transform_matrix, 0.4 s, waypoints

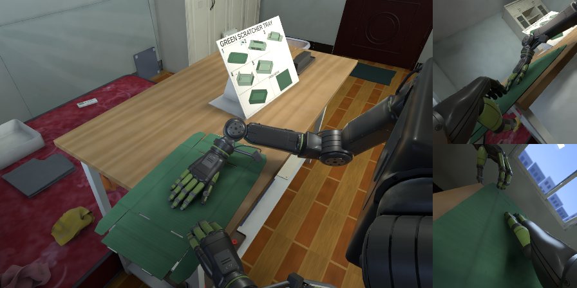R 477 7 737, 14 28 -95, 3 96 29, 31, tips 56 104 74, 27 145 94, 4 155 100, -18 145 97, -39 121 88. L 345 142 792, 59 -31 -74, -65 37 -67, 59, tips 15 -10 124, 21 -84 126, 4 -84 125, -12 -85 122, -27 -87 110. Base. Camera 131 437 1384, 43 -65 -63, -83 -56 0
right matrix: -0.989 0.034 0.142 0.477 0.074 0.956 0.284 0.007 -0.126 0.291 -0.948 0.737; gripper: 0.031; thumb: 0.056 0.104 0.074; index: 0.027 0.145 0.094; middle: 0.004 0.155 0.100; ring: -0.018 0.145 0.097; little: -0.039 0.121 0.088
left matrix: -0.478 -0.646 0.595 0.345 -0.878 0.366 -0.308 0.142 -0.018 -0.670 -0.742 0.792; gripper: 0.059; thumb: 0.015 -0.010 0.124; index: 0.021 -0.084 0.126; middle: 0.004 -0.084 0.125; ring: -0.012 -0.085 0.122; little: -0.027 -0.087 0.110
base: 0.000 0.000 0.000

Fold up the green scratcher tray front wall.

right matrix: -0.991 0.031 0.130 0.475 0.059 0.974 0.218 0.003 -0.120 0.224 -0.967 0.724; gripper: 0.017; thumb: 0.057 0.103 0.074; index: 0.029 0.135 0.105; middle: 0.006 0.142 0.113; ring: -0.018 0.144 0.097; little: -0.040 0.123 0.085
left matrix: -0.477 -0.651 0.591 0.376 -0.879 0.361 -0.312 0.134 -0.011 -0.668 -0.744 0.800
